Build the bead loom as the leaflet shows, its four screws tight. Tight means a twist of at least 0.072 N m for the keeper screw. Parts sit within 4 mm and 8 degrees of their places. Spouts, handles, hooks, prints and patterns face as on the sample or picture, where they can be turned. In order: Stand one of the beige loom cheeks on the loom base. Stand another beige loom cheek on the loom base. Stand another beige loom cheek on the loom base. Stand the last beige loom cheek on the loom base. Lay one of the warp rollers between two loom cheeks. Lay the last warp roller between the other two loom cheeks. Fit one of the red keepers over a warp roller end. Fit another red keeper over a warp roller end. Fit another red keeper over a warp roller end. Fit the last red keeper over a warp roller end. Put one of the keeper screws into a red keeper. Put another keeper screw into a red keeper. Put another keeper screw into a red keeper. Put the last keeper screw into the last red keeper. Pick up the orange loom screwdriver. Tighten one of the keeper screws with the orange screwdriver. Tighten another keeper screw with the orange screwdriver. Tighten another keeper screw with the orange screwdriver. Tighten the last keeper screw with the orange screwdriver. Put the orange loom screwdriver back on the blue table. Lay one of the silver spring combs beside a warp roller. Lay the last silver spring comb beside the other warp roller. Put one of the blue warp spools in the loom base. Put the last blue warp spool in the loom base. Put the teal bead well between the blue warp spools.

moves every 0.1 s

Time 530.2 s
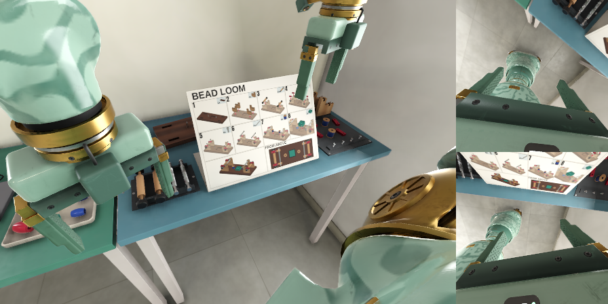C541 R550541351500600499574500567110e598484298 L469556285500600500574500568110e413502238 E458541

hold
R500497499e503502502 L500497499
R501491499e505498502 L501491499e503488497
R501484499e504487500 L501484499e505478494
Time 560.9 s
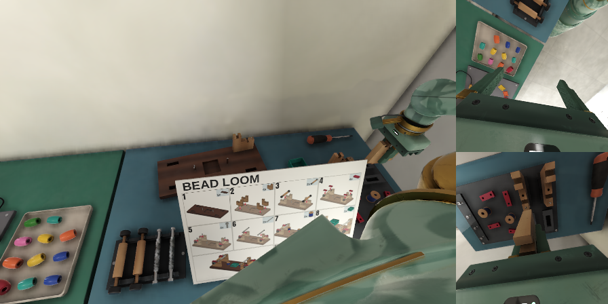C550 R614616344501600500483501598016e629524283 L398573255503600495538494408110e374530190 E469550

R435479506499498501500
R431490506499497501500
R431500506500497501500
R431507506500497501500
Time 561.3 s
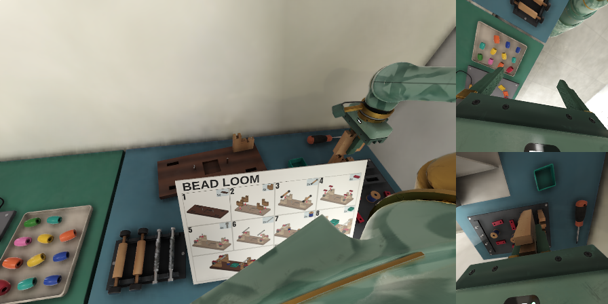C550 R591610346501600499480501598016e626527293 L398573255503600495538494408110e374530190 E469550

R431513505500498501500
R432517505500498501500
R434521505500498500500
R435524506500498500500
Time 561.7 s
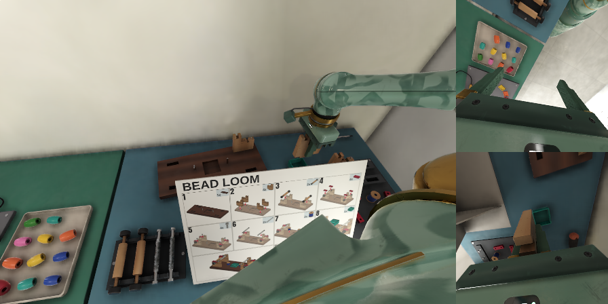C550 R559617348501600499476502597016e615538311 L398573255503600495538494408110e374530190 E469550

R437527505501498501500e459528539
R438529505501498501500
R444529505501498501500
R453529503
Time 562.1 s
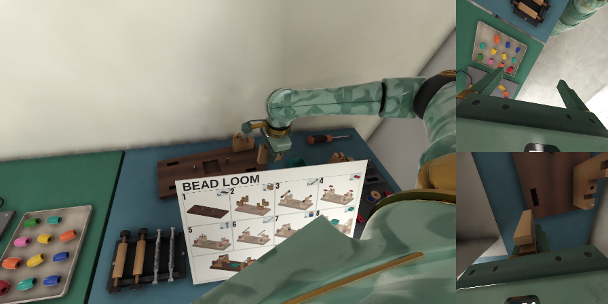C550 R534629350501600499473501596016e597550326 L398573255503600495538494408110e374530189 E469550

R466525503
R481520501
R492513501
R498505500500500500500
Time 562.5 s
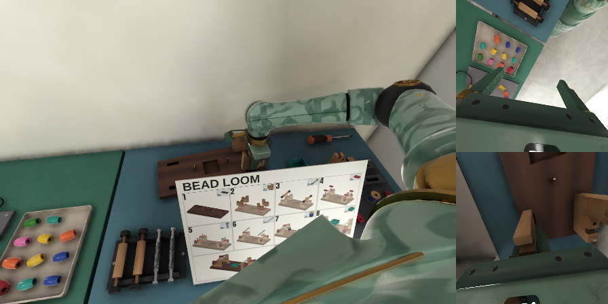C550 R524638351501600500473500596016e587557329 L398573255503600495538494408110e374530189 E469550

hold
hold
R501500500
R501502501
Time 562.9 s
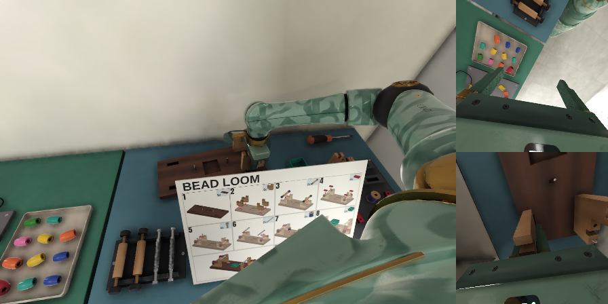C550 R524638351501600499473501596016e587557329 L398573255503600495538494408110e374530189 E469550

R500505502
R500506502
R500506501
R500506500
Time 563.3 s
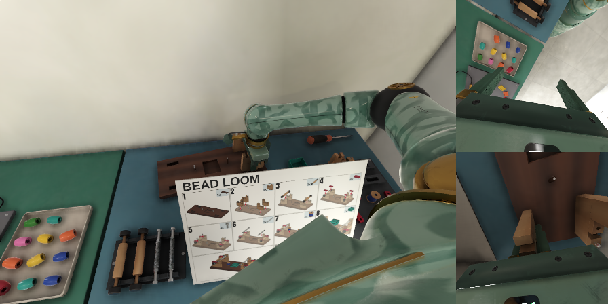C550 R524641352501600499473501596016e586558329 L398573255503600495538494408110e374530189 E469550

R500507499
R500508499
R501512500
R501514500500500500500
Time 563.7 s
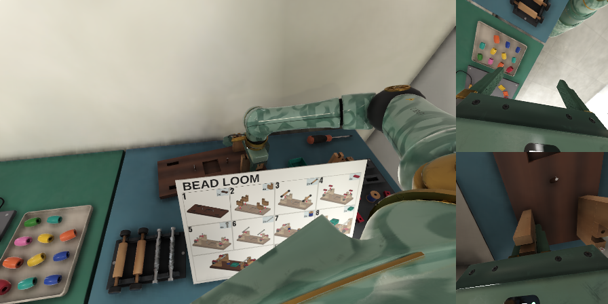C550 R523643352501600500473501596016e585559330 L398573255503600495538494408110e374530190 E469550

R501515500
R502514500
R502514500
R502514500
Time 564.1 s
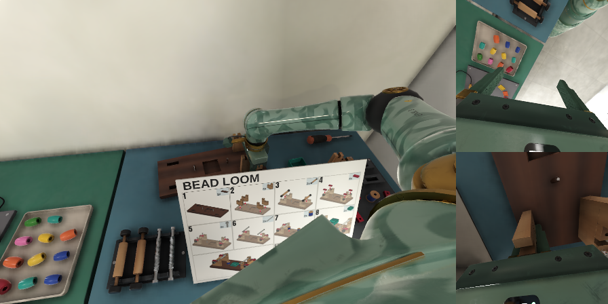C550 R523644353500600500472500596016e585560330 L398573255503600495538494408110e374530190 E469550

R502516500
hold
hold
hold
R500501502
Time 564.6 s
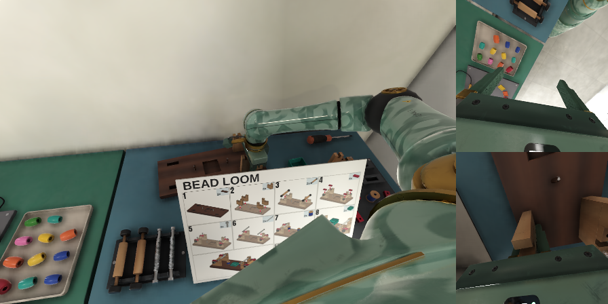C550 R523645353501600500472500596016e585560330 L398573255503600495538494408110e374530190 E469550

hold
hold
hold
R500499500
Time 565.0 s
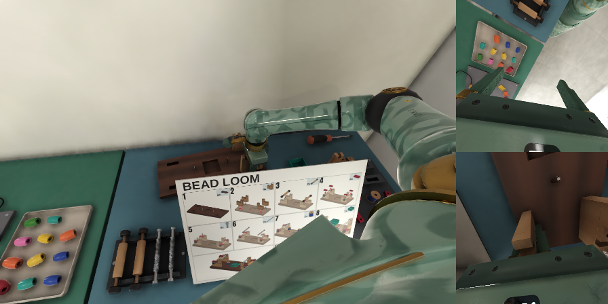C550 R523645353501600500472501596016e585560329 L398573255503600495538494408110e374530190 E469550

hold
hold
hold
hold
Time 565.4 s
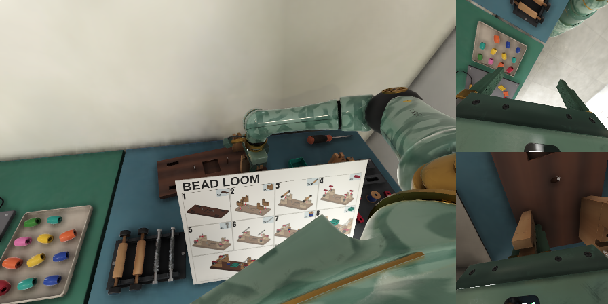C550 R523645352501600500472501596016e585560329 L398573255503600495538494408110e374530190 E469550

R500499500500500500520
hold
hold
R500500499
R501496499
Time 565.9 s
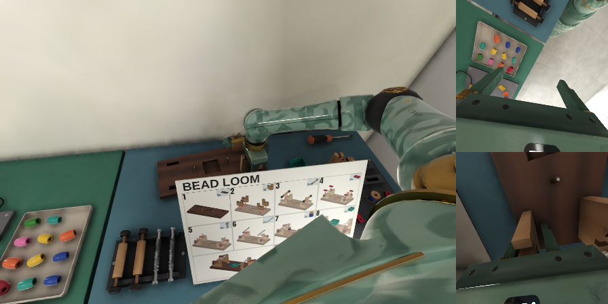C550 R523644352501600500472501596036e585560329 L398573255503600495538494408110e374530190 E469550

R502488498
R502478499
R501469499
R509467501499507500500
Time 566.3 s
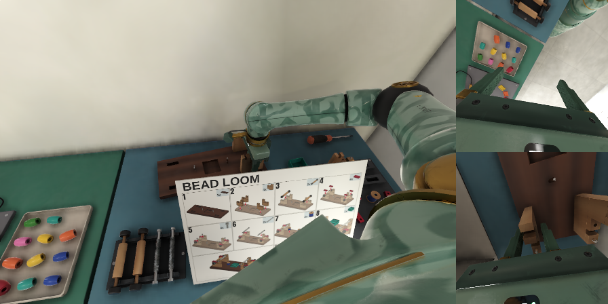C550 R523636352501600500472500596036e587556329 L398573255503600495538494408110e374530189 E469550

R523469505499518499500
R537474507500532499500
R545480506500545499500
R546486504500553500500
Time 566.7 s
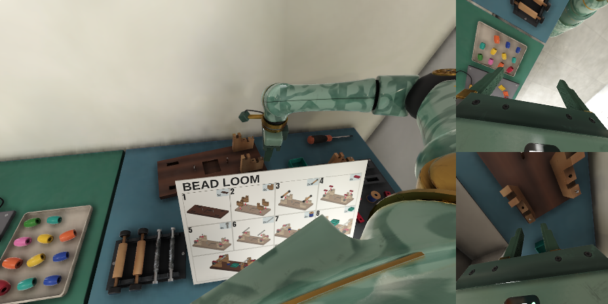C550 R534626354501600500505500600036e599548325 L398573255503600495538494408110e374530189 E469550

R544489503500556500500
R542491502500556500500
R540493500500555500500
R539494497499555499500
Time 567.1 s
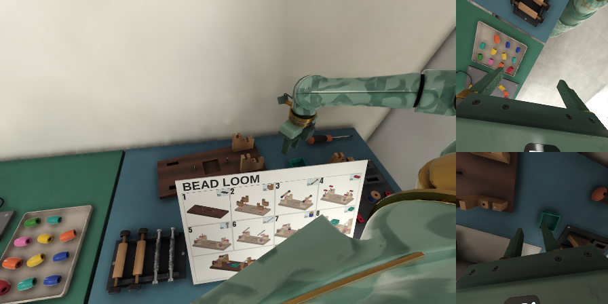C550 R554621355501600499581500558036e610542317 L398573255503600495538494408110e374530189 E469550

R539494496499556499500
R538495494500556499500
R538496492501556500500
R539496490501555500500
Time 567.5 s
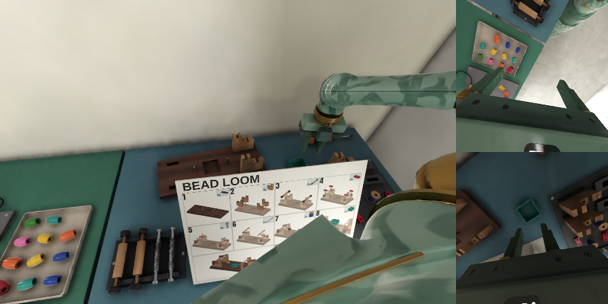C550 R570619353501600499598499481036e618536308 L398573255503600495538494408110e374530189 E469550

R540496488500555500500
R541498485500556500500e515487474
R543499482500556499500e515486470
R544502480500550500500e513485470
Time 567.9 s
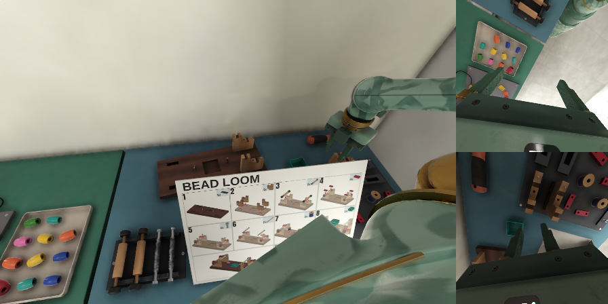C550 R587618347500600499554499416036e625529296 L398573255503600495538494408110e374530189 E469550

R543506478500541500500e510485473
R535510481500528500500
R522512487
R511510493500503499500
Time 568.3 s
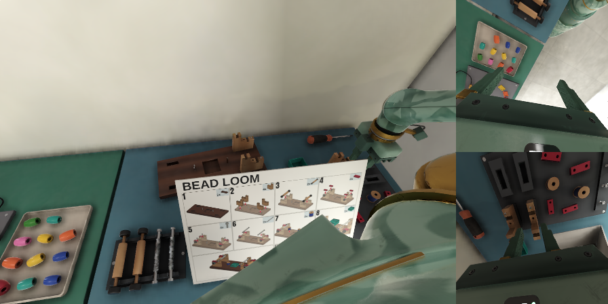C550 R601622340500600499515499401036e628525288 L398573255503600495538494408110e373530190 E469550

R504505498
hold
hold
hold
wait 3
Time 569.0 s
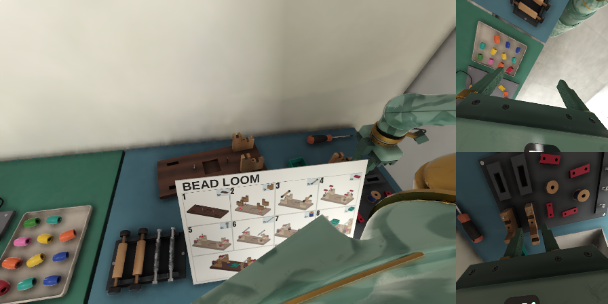C550 R603624339501600499515499401036e628525288 L398573255503600495538494408110e374530190 E469550

R500500500
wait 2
R499510500
R499520500
R499530499500500501500
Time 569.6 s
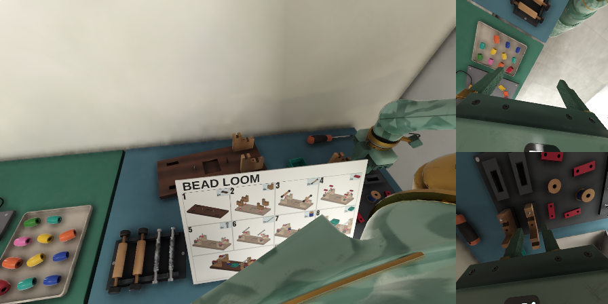C550 R602629339501600499515499401036e627526290 L398573255503600495538494408110e374530190 E469550

R500535499
R500533499
R500527499
R500518499
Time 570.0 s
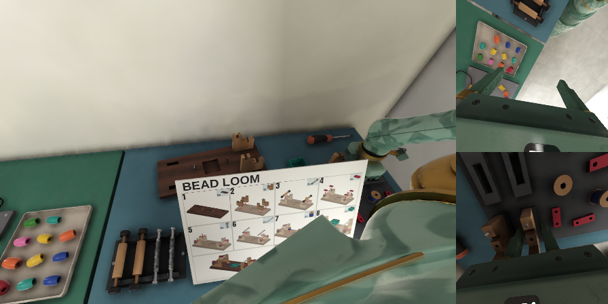C550 R602642339500600499515499401036e624531297 L398573255503600495538494408110e374530189 E469550

R499511500
R500505500500500500500
hold
hold
hold
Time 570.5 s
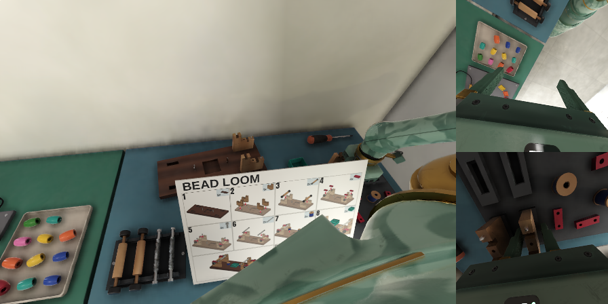C550 R602644339500600499515499401036e623533299 L398573255503600495538494408110e374530189 E469550

R500499500500500500464
hold
hold
hold
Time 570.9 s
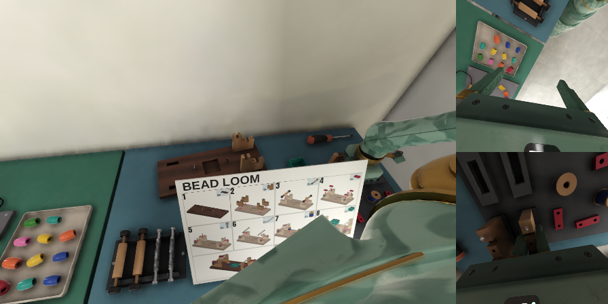C550 R602644339500600499515499401016e623533299 L398573255503600495538494408110e374530189 E469550

R500493499
R500482499
R492467500500495500500
R479453500500486500500e508486481
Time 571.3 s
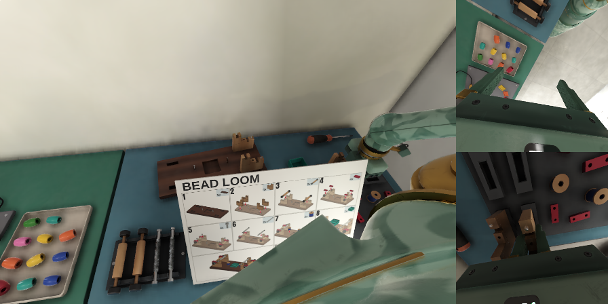C550 R600634339500600499520499402016e625529296 L398573255503600495538494408110e373530189 E469550

R464448499500474500500e506492484
R452450499499464500500
R443457499499456500500
R437465499499451500500
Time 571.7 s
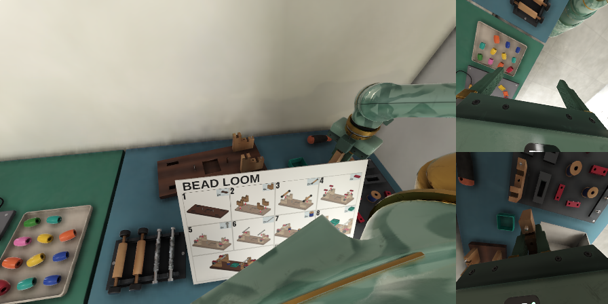C550 R580615339501600499567499426016e626527293 L398573255503600495538494408110e374530190 E469550

R433473498500448501500
R431479497500446501500
R431486498499445501500
R431492498499444500500
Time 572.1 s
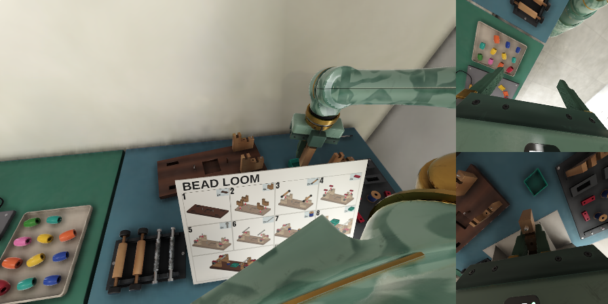C550 R552607338501600499600499495016e618535308 L398573255503600495538494408110e374530190 E469550

R431496498500444501500e456524548
R431500498500445501500
R431503498500445501500
R430508497500445501500
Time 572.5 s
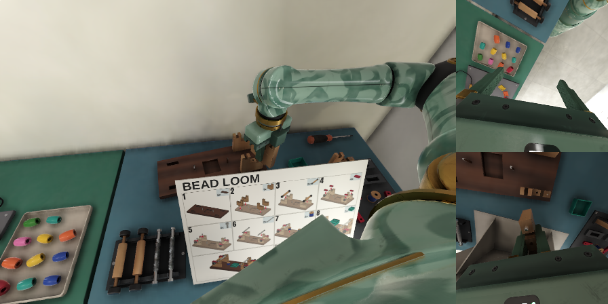C550 R523608337501600499572500569016e597545327 L398573255503600495538494408110e374530189 E469550

R429511498500447501500
R429515497500449501500
R431519497500453501500
R432523497501458502500
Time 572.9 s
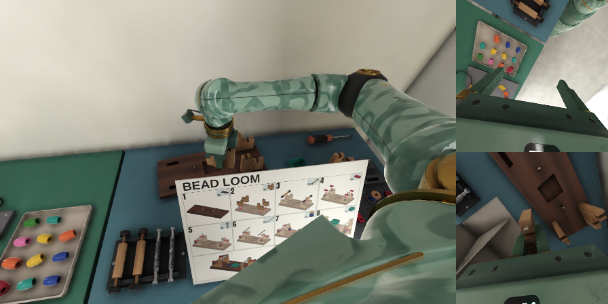C550 R494614336502600499509501600016e569555336 L398573255503600495538494408110e374530189 E469550

R439527498501467502500
R450531498501479501500
R465530499500490501500
R481525500
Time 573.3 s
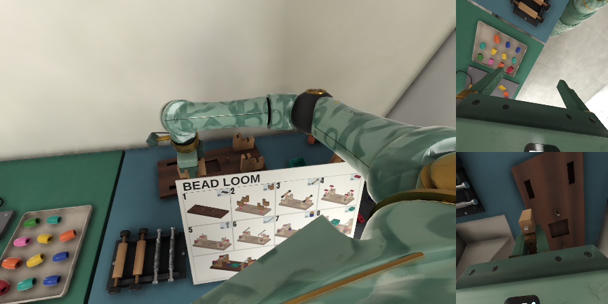C550 R475626335502600499481501598016e548564334 L398573255503600495538494408110e374530189 E469550

R493516501
R500507501501501501500
hold
R501500500
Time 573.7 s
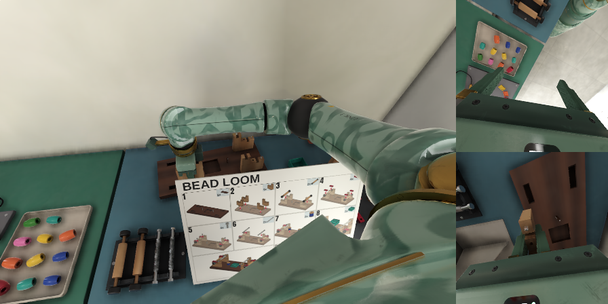C550 R474629335501600500481500598016e546567332 L398573255503600495538494408110e374530189 E469550

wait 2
B501500501
B504502509
B509504522
B513507532
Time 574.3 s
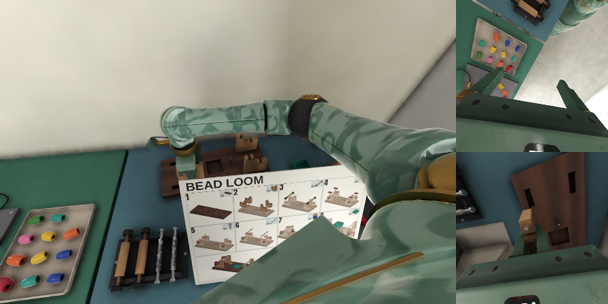C550 R474629335500600500482500598016e545567332 L397573255503600495538494408110e373530190 E469550

B514507532
B510505522
hold
hold
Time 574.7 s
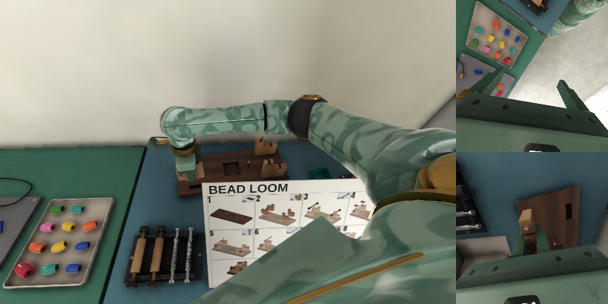C550 R474629335501600500482500598016e547567332 L398573255503600495538494408110e375530189 E469550

hold
hold
hold
hold
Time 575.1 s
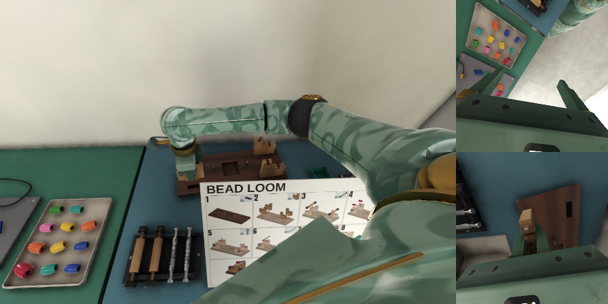C550 R474629335501600500482500598016e546567332 L398573255503600495538494408110e374530189 E469550

hold
hold
hold
hold
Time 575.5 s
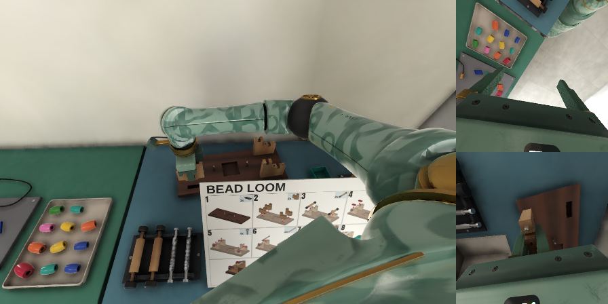C550 R474629335501600500482500598016e546567332 L398573255503600495538494408110e374530189 E469550

R500509500
R500519500
R500521499
R500516500
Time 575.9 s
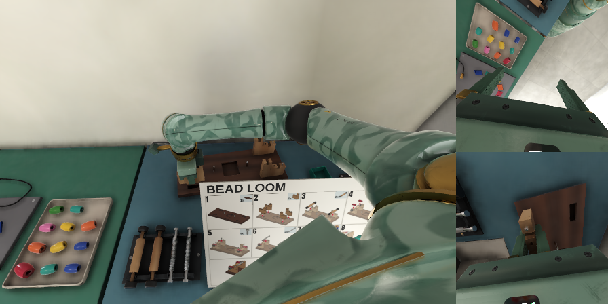C550 R474635335501600500482501598016e545570331 L398573255503600495538494408110e374530189 E469550

R501509500
hold
hold
hold
hold
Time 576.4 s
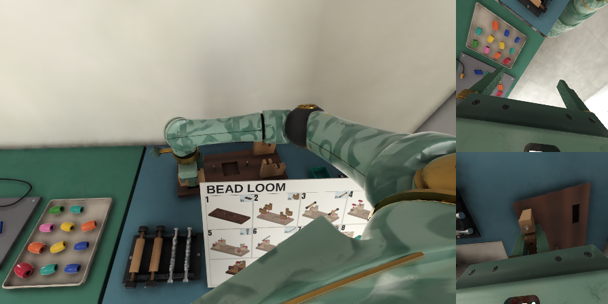C550 R474637335501600500482500598016e545571330 L398573255503600495538494408110e374530189 E469550

R500503499
R500506498
R500507498
R500506499
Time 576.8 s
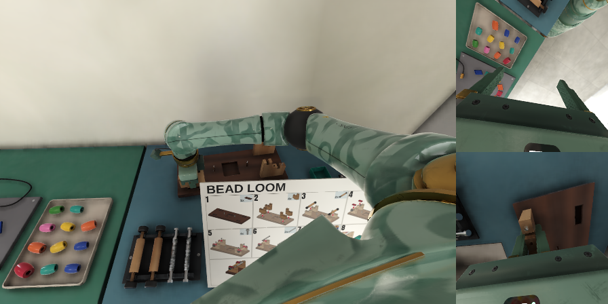C550 R474640335501600500482500598016e545572329 L398573255503600495538494408110e374530189 E469550

R500506499
R501507499
R500510499
R500513499
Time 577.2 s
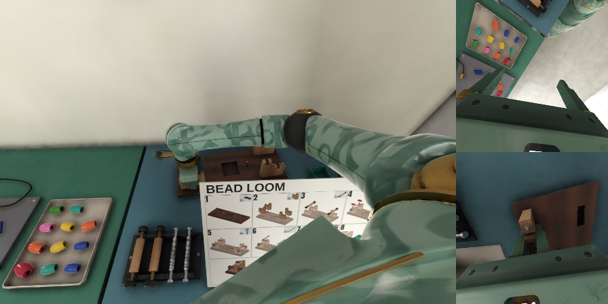C550 R474642335501600500481500598016e544573329 L398573255503600495538494408110e373530190 E469550

R500514499
R500514499
R500514499
R500515500
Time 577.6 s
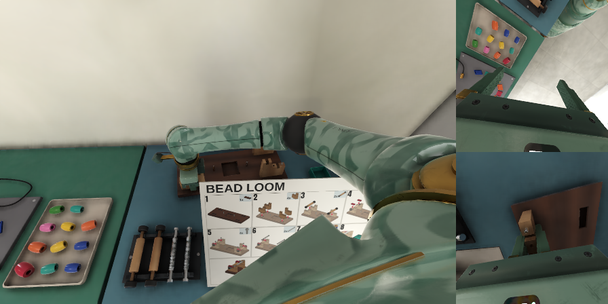C550 R473644335500600500481500598016e544574329 L397573255503600495538494408110e373530190 E469550

R501515500
R501514500
hold
hold
R499501502500500500500
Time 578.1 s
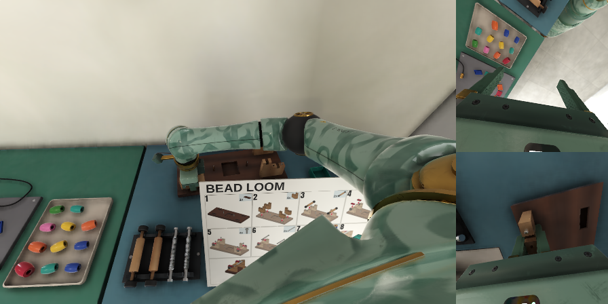C550 R473644335500600500481500598016e544575329 L397573255503600495538494408110e373530190 E469550

hold
hold
R500501500
R500499500
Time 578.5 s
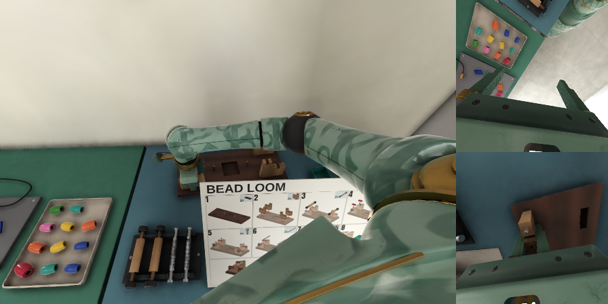C550 R473644335500600500482500598016e544574328 L398573255503600495538494408110e374530190 E469550

hold
hold
hold
hold
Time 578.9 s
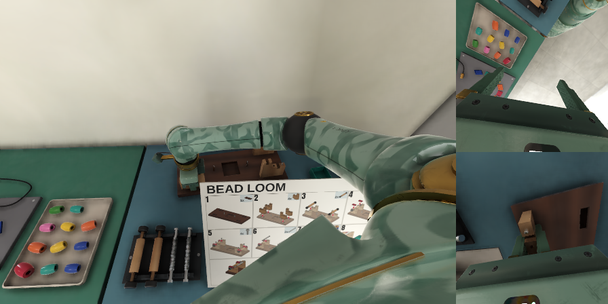C550 R474644335500600500481500598016e544574328 L398573255503600495538494408110e374530189 E469550

hold
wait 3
R500500500500500500520
hold
hold
